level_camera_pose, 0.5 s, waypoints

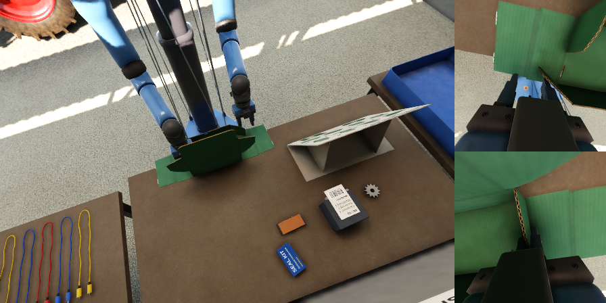R -278 899 405, 7 97 -23, -95 0 -31, 6. L -5 865 574, 6 98 -21, -95 -1 -33, 50. Base. Camera 1717, -10 89 45, 99 11 0
R431725351507597477405500469006 L499716394506598479405499467050 B500500500

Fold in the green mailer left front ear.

R430728352508597477405500469000 L487718379501600495405500468050
